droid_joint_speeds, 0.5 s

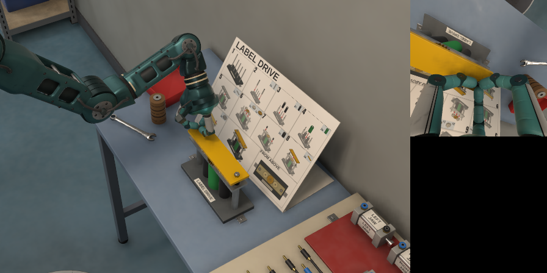R joints -2 33 72 -41 -105 -94, 548 -55 156, 1 0 -100, 9 100 1, 8, tips 0 -13 136, 9 5 134, -11 7 136. Torso joints 839. Base. Camera -37 -922 1263, 39 56 -74, 82 -57 1

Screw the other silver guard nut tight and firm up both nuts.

[0.14, -0.39, 0.67, 0.72, 0.91, -1.90, 0.94, 0.000, 0.000, 0.000, -0.004, -0.003, -0.006, 0.000, 0.000, 0.000, 0.001, 0.000, 0.000, 0.000]
